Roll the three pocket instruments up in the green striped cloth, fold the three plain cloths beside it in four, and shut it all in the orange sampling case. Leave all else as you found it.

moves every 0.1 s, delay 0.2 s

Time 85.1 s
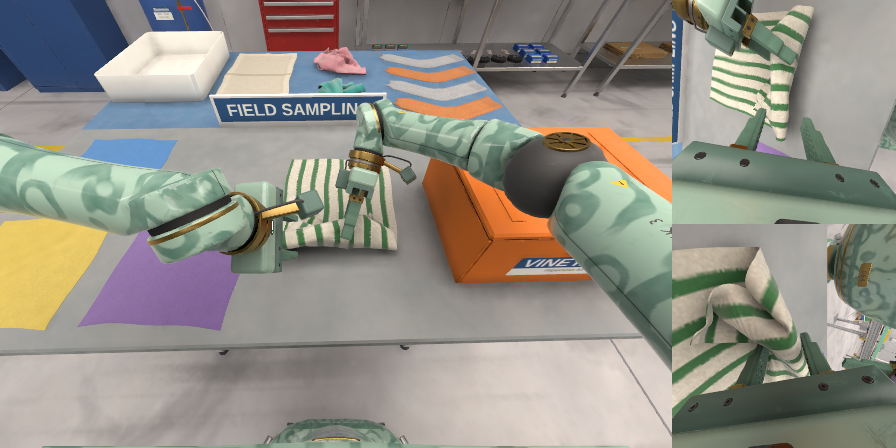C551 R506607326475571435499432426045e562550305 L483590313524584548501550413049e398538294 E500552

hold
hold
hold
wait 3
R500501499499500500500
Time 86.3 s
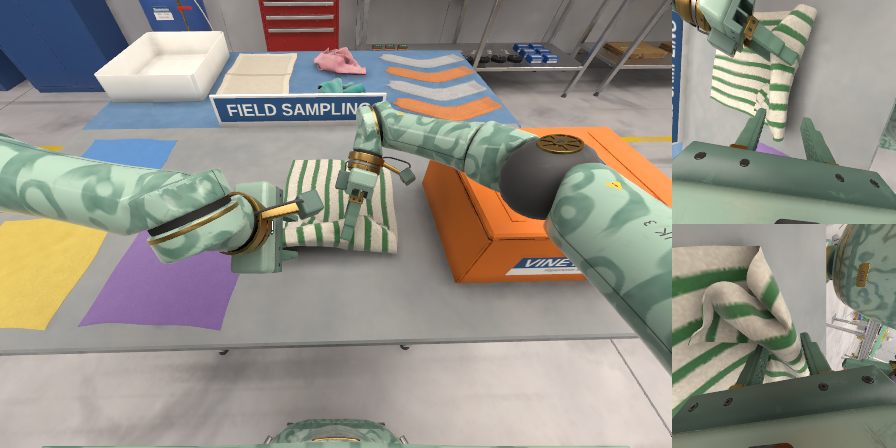C551 R506608326475570433500431428045e559551305 L483590313524584548501550413049e398538294 E500552

R500505499
hold
hold
hold
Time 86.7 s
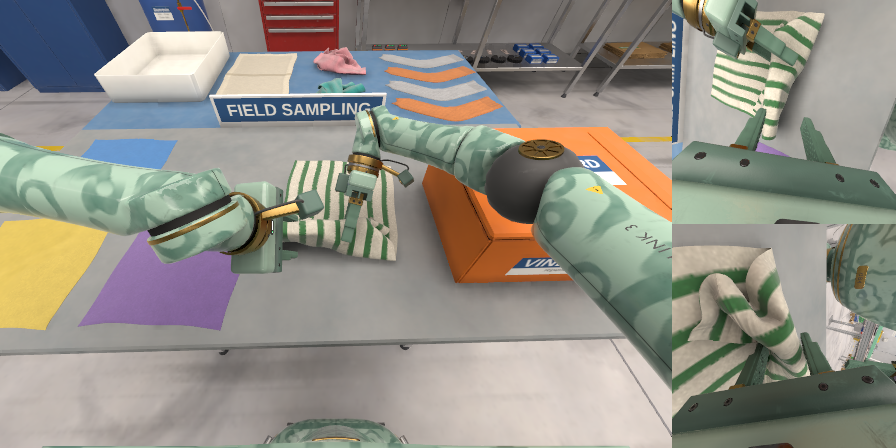C551 R506609326476569431500429429046e557552305 L483590313524584548501550413049e398538294 E500552

hold
hold
hold
R500502499500500500496
hold
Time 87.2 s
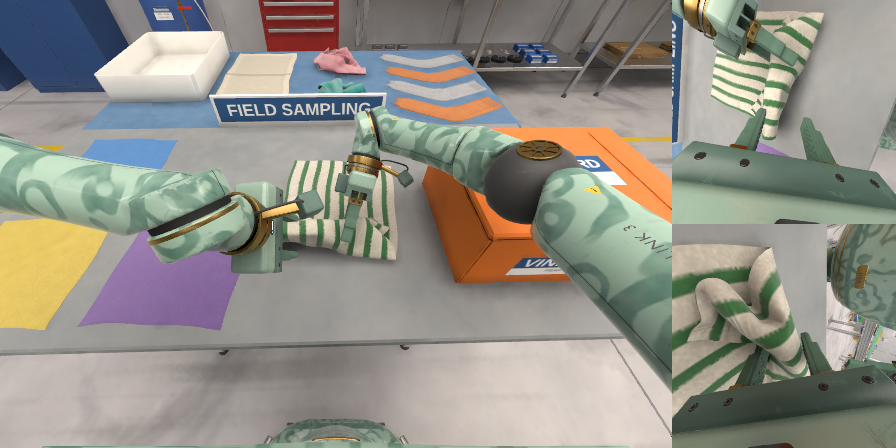C551 R506609326476569431500429429046e557552305 L483590313524584548501550413049e398538294 E500552

hold
hold
R500502499500500500496
hold
